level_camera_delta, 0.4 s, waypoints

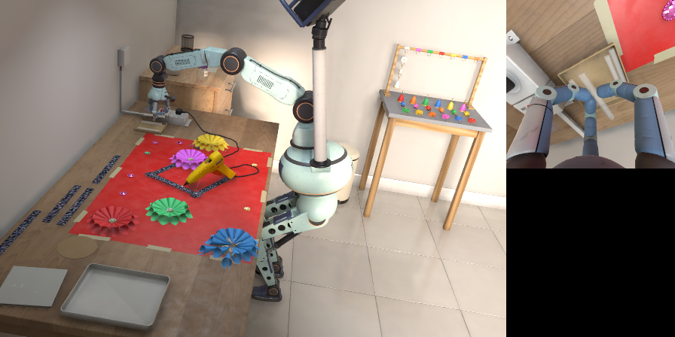R -342 908 2214, -1 100 1, -90 -1 -43, 6, tips 0 -8 132, 16 9 133, -6 3 133. Base. Camera 1722, 6 45 89, 99 -13 0

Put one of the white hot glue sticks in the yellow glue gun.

R638480416506485489494t500504498i494497497m506497496 B500500500
